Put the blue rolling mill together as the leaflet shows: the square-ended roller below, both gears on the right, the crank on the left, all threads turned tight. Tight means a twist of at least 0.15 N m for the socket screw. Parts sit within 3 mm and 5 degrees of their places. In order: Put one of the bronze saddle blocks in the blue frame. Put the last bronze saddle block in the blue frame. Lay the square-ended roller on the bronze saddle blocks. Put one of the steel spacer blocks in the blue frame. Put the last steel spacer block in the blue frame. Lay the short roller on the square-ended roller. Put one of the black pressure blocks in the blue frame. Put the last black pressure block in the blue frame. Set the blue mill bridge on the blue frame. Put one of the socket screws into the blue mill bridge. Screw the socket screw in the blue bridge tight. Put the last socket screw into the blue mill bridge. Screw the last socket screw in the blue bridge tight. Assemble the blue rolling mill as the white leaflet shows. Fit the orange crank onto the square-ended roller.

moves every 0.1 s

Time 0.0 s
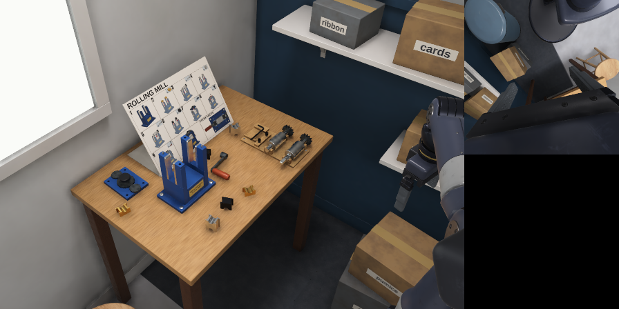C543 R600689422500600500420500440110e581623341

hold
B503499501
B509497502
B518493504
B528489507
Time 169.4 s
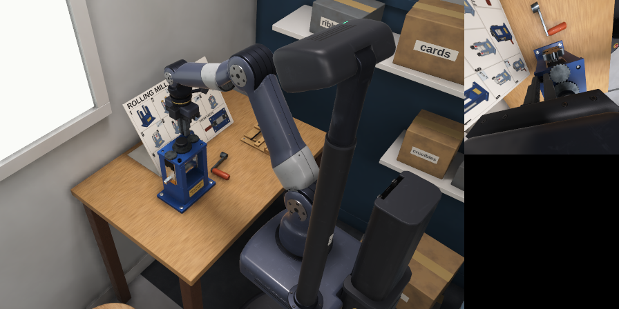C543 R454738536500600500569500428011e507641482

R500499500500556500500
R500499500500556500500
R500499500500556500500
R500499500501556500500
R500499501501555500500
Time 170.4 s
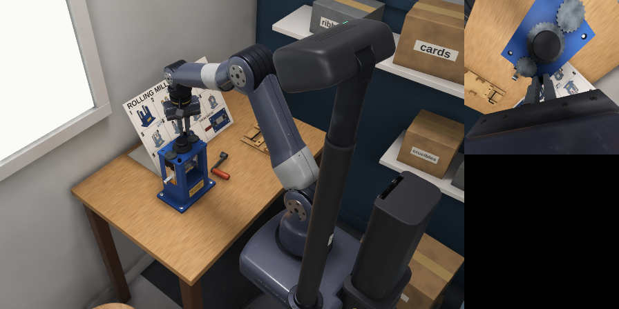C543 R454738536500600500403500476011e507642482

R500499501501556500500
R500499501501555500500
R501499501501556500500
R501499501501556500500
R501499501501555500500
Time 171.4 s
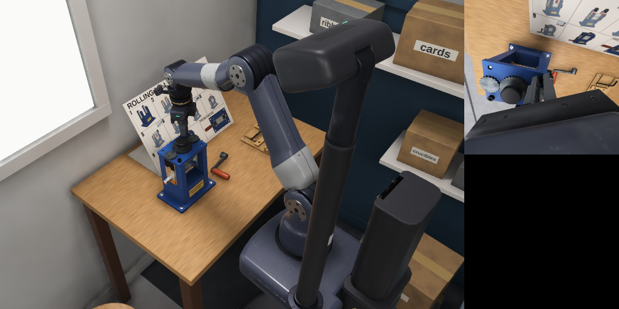C543 R454738536500600500521500598011e507642482

hold
R501499500500502500500
hold
hold
R501499500500499500510
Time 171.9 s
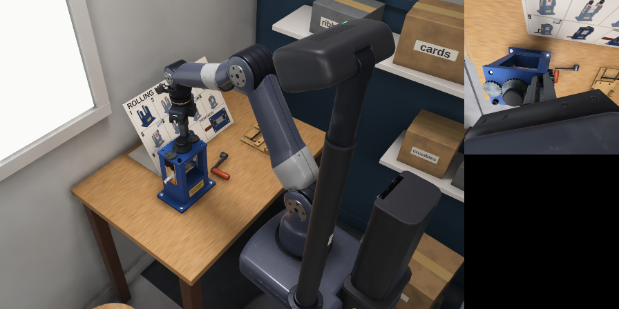C543 R454738536500600500526500597011e507642482

R501499500500499500508
hold
R501499500
R501499500500499500500
R501498500500492500500
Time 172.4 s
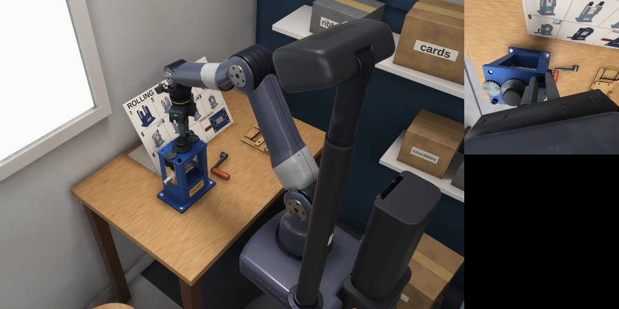C543 R454738536500600500523500597019e507642483

R501497499500483500500
R501498499500468501500
R501499499500454501500
R501499500500449500500
R501499500500448500500
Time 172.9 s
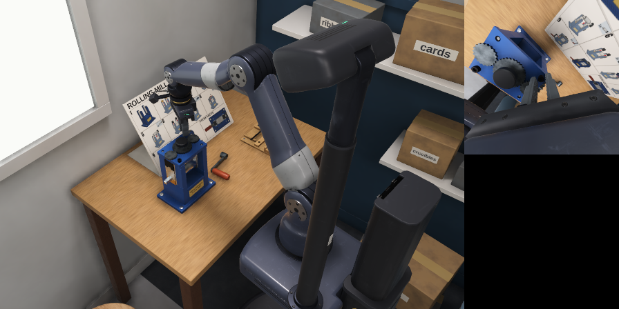C543 R454737536500600500451500587019e507641482

R501500500500447500500
R501500499500448500500
R501499499500448500500
R501499500500447501500
R501499500500448501500
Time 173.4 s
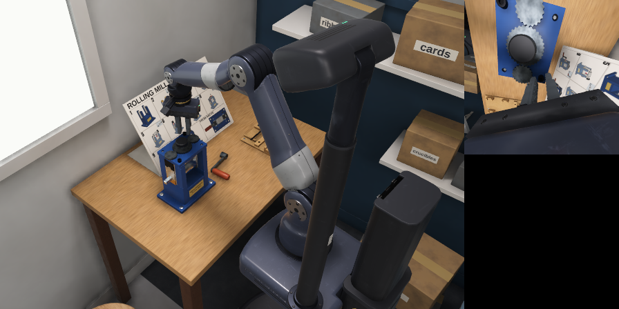C543 R454737536499600500400499507019e508641482

R501499500500448500500
R501499499500448500500
R501500499500448500500
R501499500500447500500
R501499500500447500500
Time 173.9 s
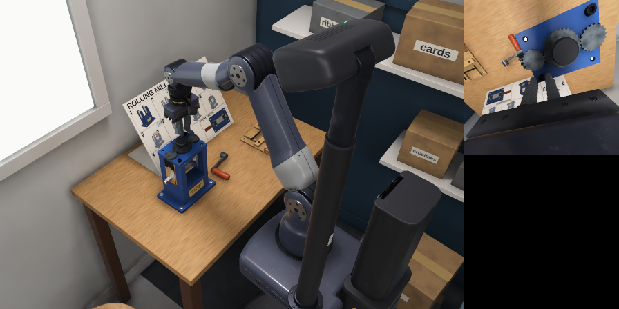C543 R454737536500600500439500421019e508641482

R501499500500448500500
R501500499500447500500
R501500499500447500500
R501499500500448500500
R501499500500448500500
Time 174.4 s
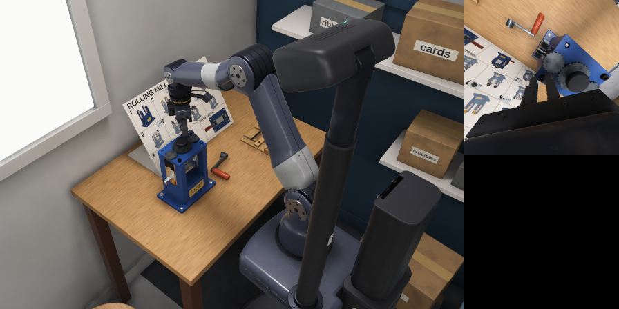C543 R454737536500600500533500406019e507641482

R501499500500447500500
R501500499500448500500
R501499499500448500500
R501499500500448500500
R501499500500447501500
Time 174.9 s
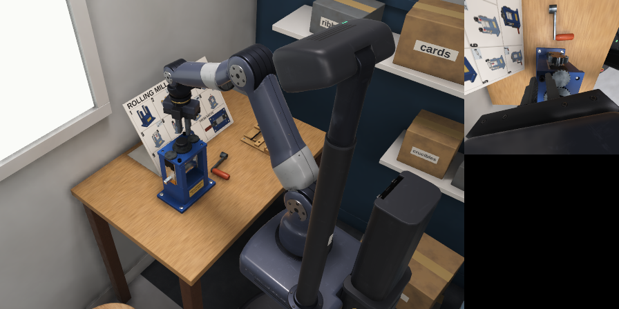C543 R454737536500600500597500476019e507641482

R501500500500448501500
R501500500500451500500
R501501499500461500500
R501502499500475500500
R501501500500488500500
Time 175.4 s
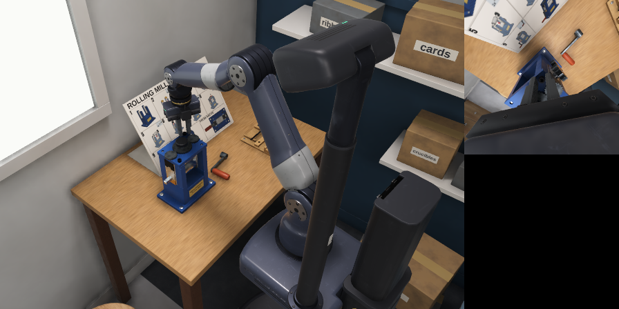C543 R454738536500600500590500544019e507642482

R501500500
hold
R501499499500500500481
hold
hold
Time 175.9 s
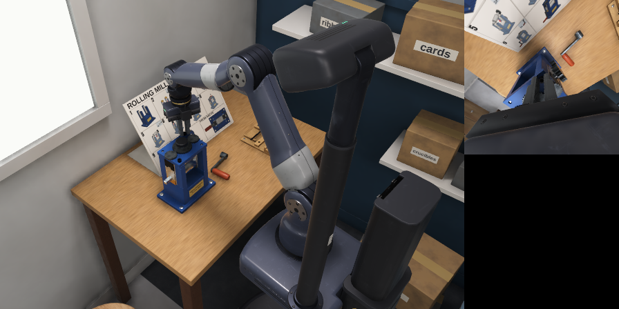C543 R454738536500600500589500546012e507642482

hold
R501499500500504500500
R501500500500523500500
R501500500500544500500
R501500500500554500500
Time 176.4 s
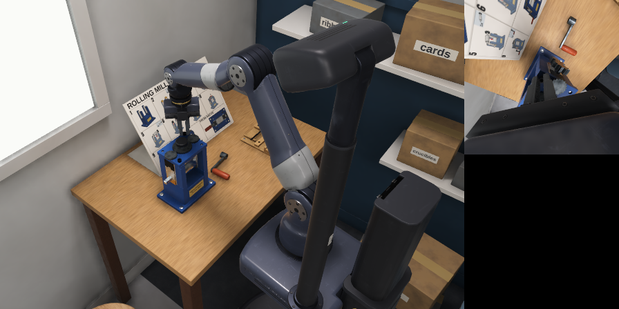C543 R454738536500600500600500503011e507642483

R501500500501556500500
R501500500501556500500
R500500500500556500500
R500499500500556500500
R500499500500555500500
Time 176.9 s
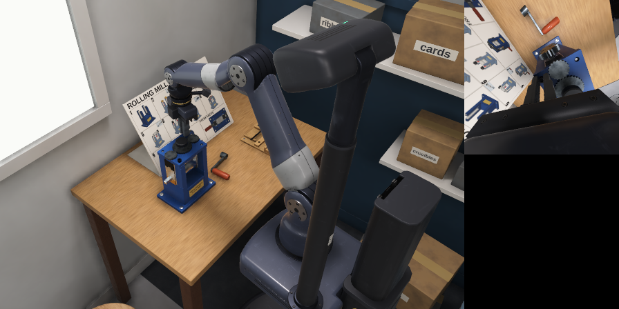C543 R454738536500600500552500415011e507642482

R500499500500554500500
R500499500501556500500
R500499500501556500500
R500499501500555500500
R500499501500555500500
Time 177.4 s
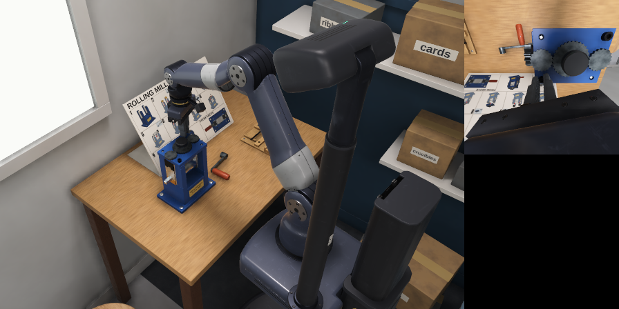C543 R454738536500600499452500412011e507642482

R500499501501555500500
R500499501501555500500
R500499501501555501500
R500499501501556500500
R500499501501556500500
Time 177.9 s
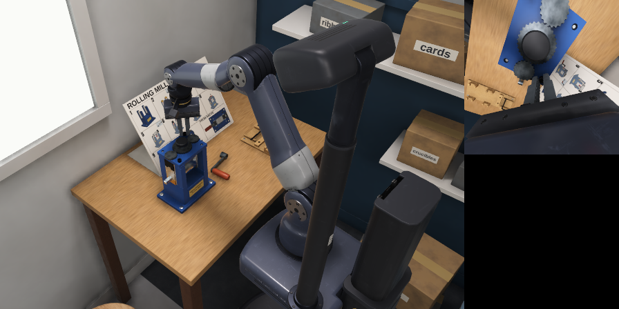C543 R454738536500600499400500498011e507642482

R500499501501555500500
R501499501501555500500
R501499501501555500500
R501499501501556500500
R501499501501555500500
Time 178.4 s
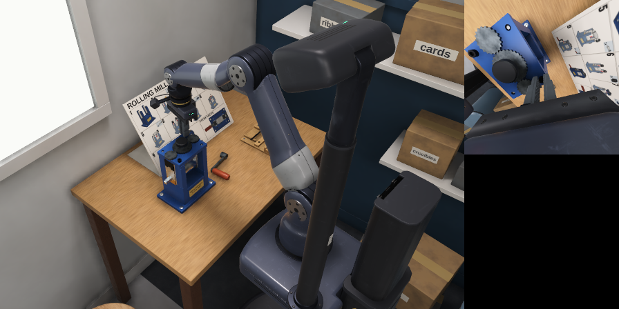C543 R454738536500600500448500585011e507642482

R501499501501555500500
R501499501501556500500
R501499501500551500500
R501499501500532500500
hold
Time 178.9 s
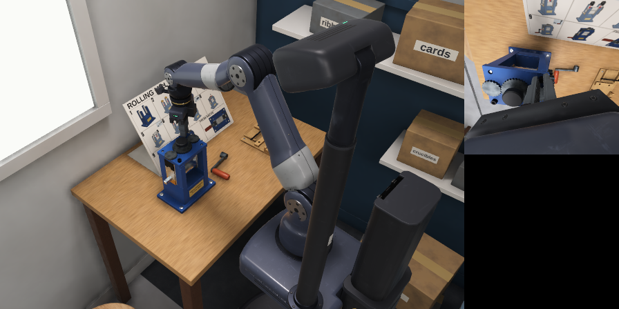C543 R454738536500600499526501597011e507642483

hold
hold
R501499500501500500510
R501499500501500500507
R501499500500499500500
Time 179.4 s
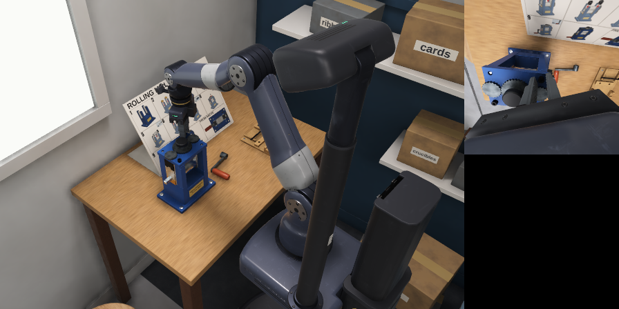C543 R454738536500600500526500596021e507642482

hold
R501498500500495500500
R501497499500488500500
R501496499500475500500
R501498499500460500500
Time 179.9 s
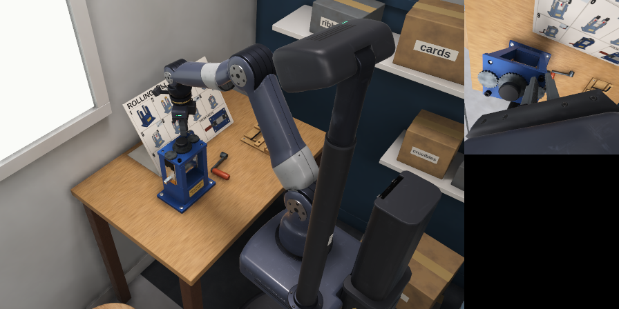C543 R454737536500600500498500600018e507641482

R501499500500451500500
R501500500500448500500
R501499500500448500500
R501499499500448500500
R501499499500448500500
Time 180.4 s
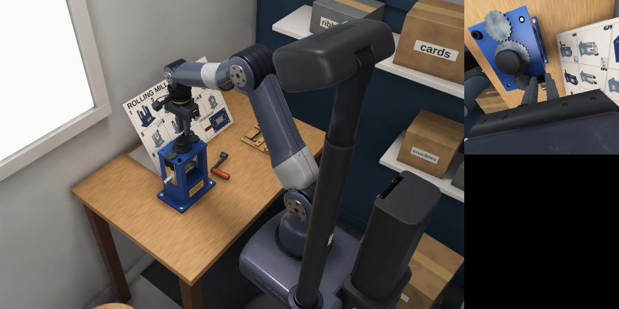C543 R454737536500600500416500554018e507641482

R501500500499448500500
R501499500499447500500
R501499500500447500500
R501499499500448501500
R501500499500448500500
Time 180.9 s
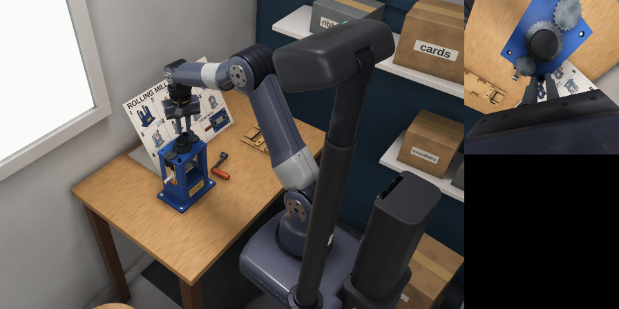C543 R454737536500600500409500459018e508641482

R501500500500447500500
R501499500500448500500
R501499500500448500500
R501499499500447500500
R501499499500448500500
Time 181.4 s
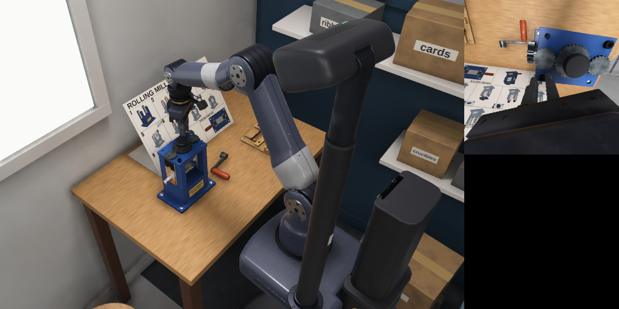C543 R454737536500600500485500401018e507641482

R501499500500447500500
R501500500500448500500
R501500500500448500500
R501499499500448500500
R501499499500448500500
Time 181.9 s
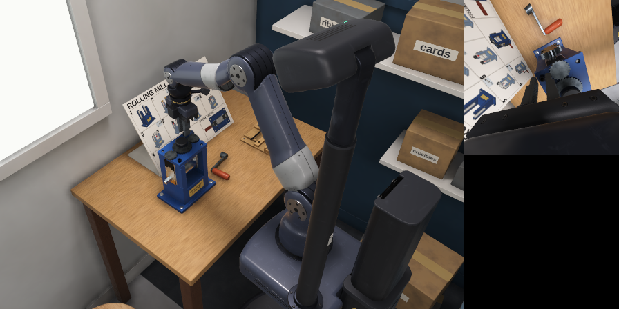C543 R454737536500600500574500433018e507641482

R501499500500447500500
R501499500500447500500
R501499500499447500500
R501500499499448500500
R501501500500456501500
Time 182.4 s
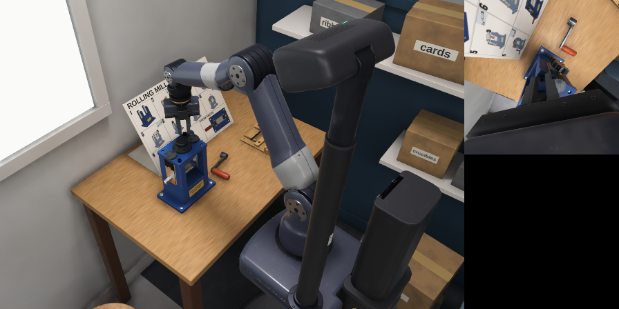C543 R454737536500600500597500524018e507642482

R501503500500469501500
R501503500500482500500
R501501499500493500500
R501499499
hold
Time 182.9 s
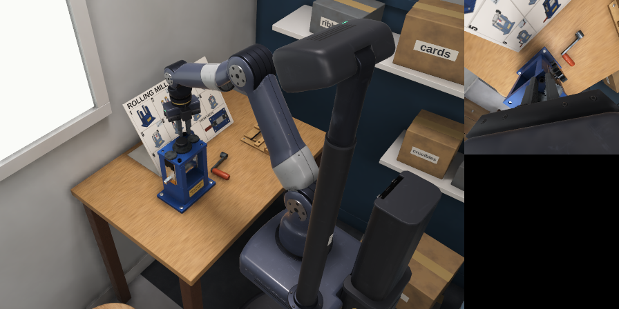C543 R454738536500600500589500546018e507642483

R501499500500500500482
hold
hold
hold
R501500500500513500500
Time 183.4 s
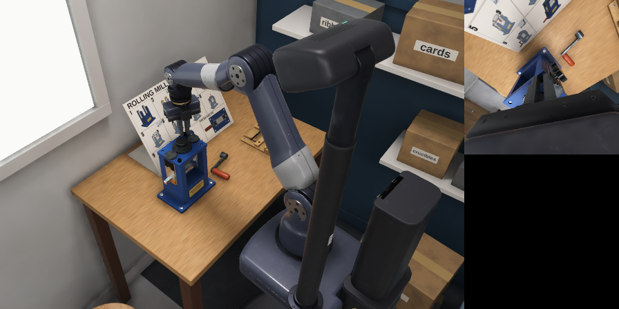C543 R454738536500600500590500544011e507642483

R501500499500535500500
R501500499501550500500
R501500499501555500500
R501500499500555500500
R500500499499556500500
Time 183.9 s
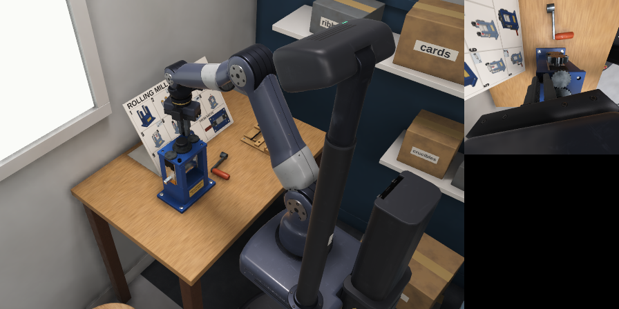C543 R454738536500600500588500452011e507641482

R500500500500555500500
R500500500500555500500
R500500500500556500500
R500499500500555500500
R500499500500556500500
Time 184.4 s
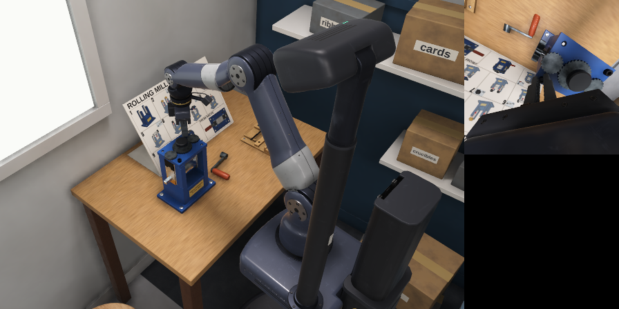C543 R455738536500600500503500400011e507642482

R499499500500555500500
R499499501501556500500
R499499501501555500500
R500499501501555501500
R500499501501555501500
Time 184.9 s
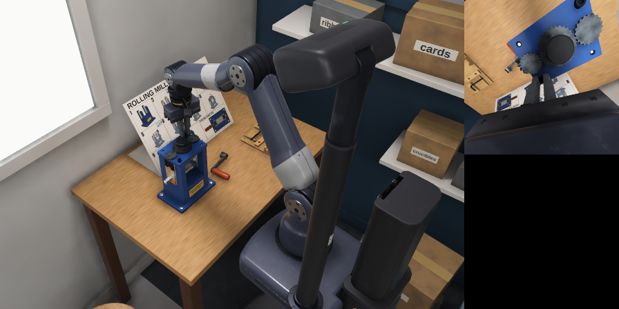C543 R454738536500600500415500448011e507642482

R500499501501555500500
R500499502501556500500
R500499502501555500500
R500499502501555500500
R501499502501556500500
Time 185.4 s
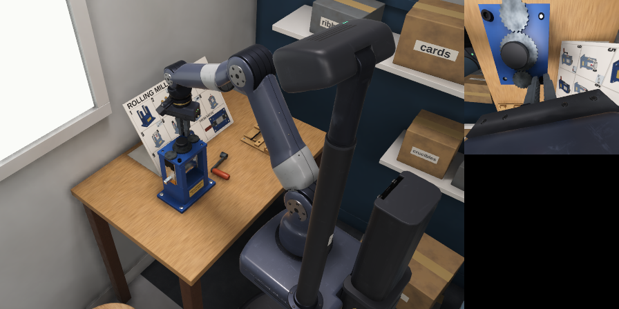C543 R454738536500600499412500548011e507642483

R501499502501555500500
R501499501501555500500
R501499501501556500500
R501499501500557500500
R501499501500557500500
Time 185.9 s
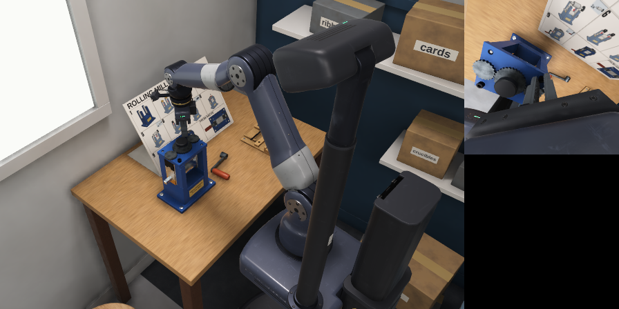C543 R454738536500600499497501600012e507642483

R501499501501544500500
R500499501501521500500
hold
hold
R501499501500499501510
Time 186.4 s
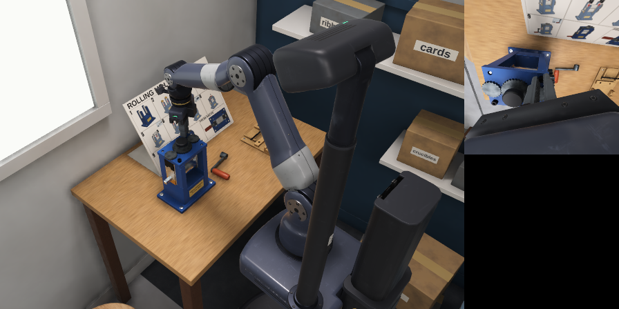C543 R454738536500600500527500596011e507642483

R501499501500499501507
hold
hold
R501498499
R501489499
R502480501501499500500
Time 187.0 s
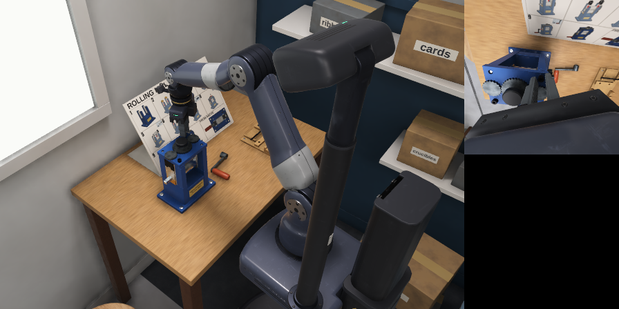C543 R454737536500600499526501597018e508641482

R512480509502495501500
R523486517503491503497
R532501524504487505500
R535514527505485505500
R536522527506484504500
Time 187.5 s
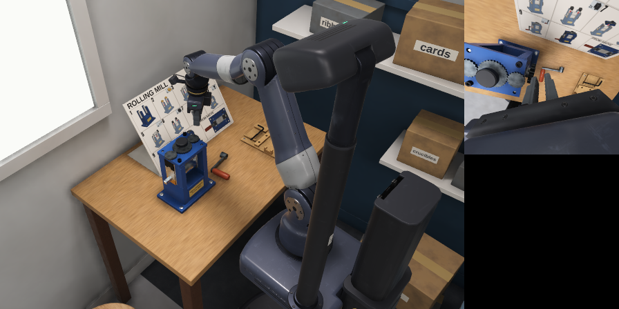C543 R467734546493600505507495600015e516638483

R535523527506484504500
R536524527507484504500
R536524527507484504500
R535524526507484504500
R535524526508485504500
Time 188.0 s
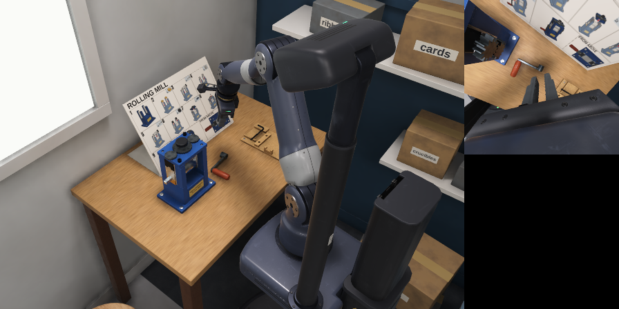C543 R486747561482598514478483596015e524640492

R535524527508485503500
R535524527509485502500
R535524527509485502500
R535524526509484502500
R535524526509485502500
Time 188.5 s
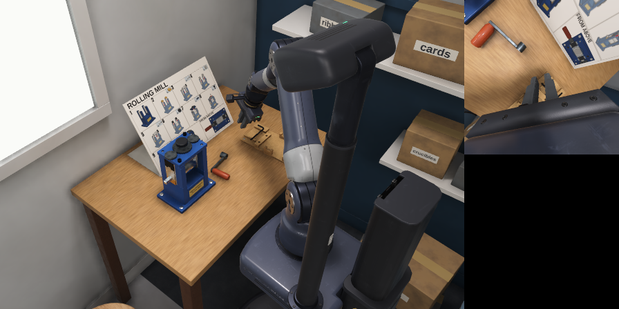C543 R504761576472594522454467582015e534648504

R535524526510485502500
R534523526510485501500
R533523524510486501500
R528521521509489501500
R521518516507492500500
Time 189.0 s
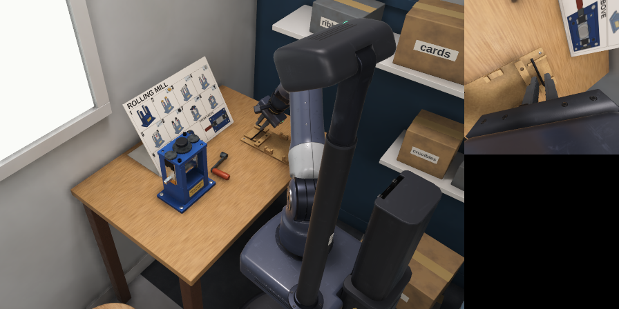C543 R522774590463588530436453561015e545660516

R513514510505494500500
R507509504
R502504501501499500500
R500501499
hold
